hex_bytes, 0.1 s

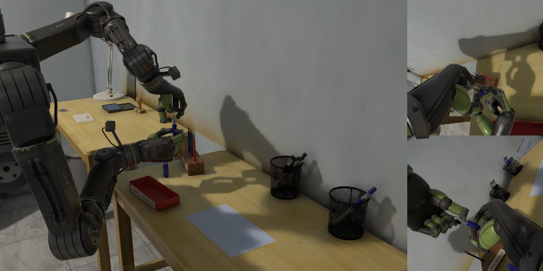R -85 402 1198, 51 -18 84, 85 -2 -52, 2, tips 18 33 108, 19 55 108, 6 45 63, -10 43 56, -22 42 51. L -94 375 1197, 3 100 3, -56 4 -83, 14, tips 17 -26 106, 17 -67 108, 7 -43 69, -10 -41 59, -22 -40 54. Base. Camera 564, -1 33 94, 100 2 0

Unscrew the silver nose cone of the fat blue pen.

8007F080A915805846FFF80080080080080080080080080080080080080080080080F8017F6810810A7EE028008008008008008008007F980C8008008007FF7F7815800800800
